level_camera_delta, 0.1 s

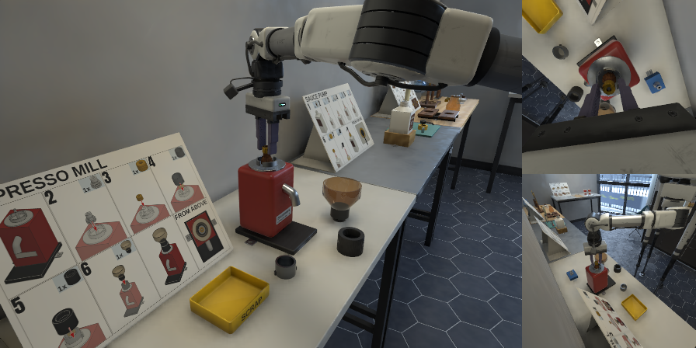R 11 244 765, 0 100 -1, -56 0 83, 33. Camera 471, 0 38 93, 100 1 0

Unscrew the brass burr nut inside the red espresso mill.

R500500500499554499500
